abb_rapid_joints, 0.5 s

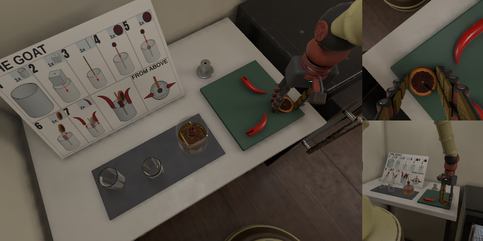R joints 5 20 43 79 0 38 11, 612 -54 22, -1 0 -100, 29 96 0, 50. Torso joints 258. Camera 366 274 610, 41 -3 -91, -21 -97 -7
MoveAbsJ [5.4,19.8,42.7,79.3,0.1,38.4,11.5], vmax, fine, tool0;
g_MoveTo 50.4;
Set_torso [257.9];

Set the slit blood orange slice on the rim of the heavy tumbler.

MoveAbsJ [4.4,23.4,37.8,75.1,3.6,51.9,16.7], vmax, fine, tool0;
g_MoveTo 47.3;
